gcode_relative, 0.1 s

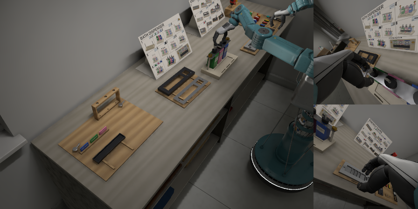R 516 -252 225, 0 0 -100, 100 -1 0, 35, tips 15 22 124, 24 72 125, 7 72 125. L 655 183 210, 3 3 -100, -29 -96 -4, 29, tips 15 -24 124, 23 -68 125, 6 -68 125. Base. Camera -178 1457 1139, 52 -46 -72, -66 -75 1

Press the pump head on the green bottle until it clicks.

T1 G91 G1 X0.0 Y0.0 Z0.0 A0.0 B0.0 C0.0 S35.4
T2 G91 G1 X0.0 Y-0.1 Z5.2 A0.0 B0.0 C0.0 S40.2
